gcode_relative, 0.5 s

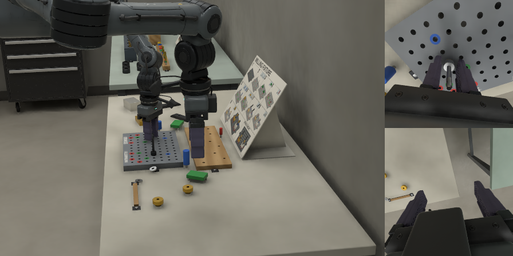R 401 -355 307, 0 0 -100, 0 -100 0, 94. L 268 401 36, 0 0 -100, -55 -84 0, 30. Base. Camera 349 -1533 793, 3 93 -35, 100 -4 -2

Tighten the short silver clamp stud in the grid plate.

T2 G91 G1 X-0.3 Y-0.1 Z0.4 A-0.1 B0.0 C64.0 S29.6
